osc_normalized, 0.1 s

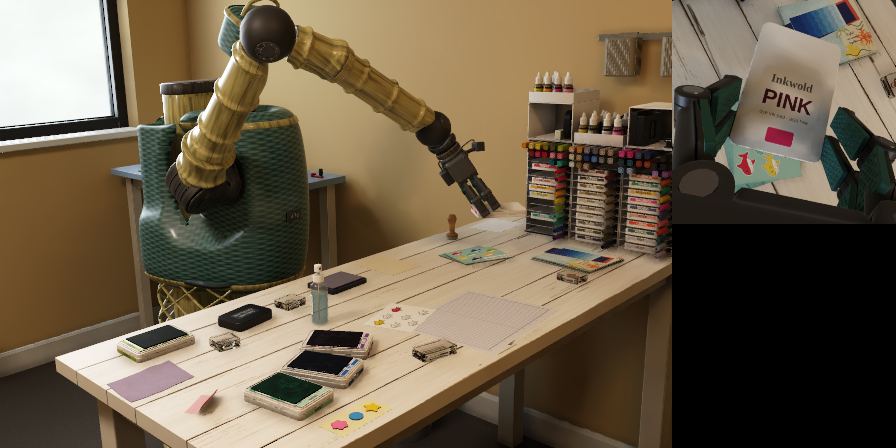R 690 161 139, 42 38 -83, 65 -76 -2, 83. Base. Camera 1506 -1471 542, -60 76 -24, 79 61 -3

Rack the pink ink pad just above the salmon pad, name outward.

[0.003, 0.072, 0.022, 0.027, -0.017, 0.108, -0.28, 0.000, 0.000, 0.000]
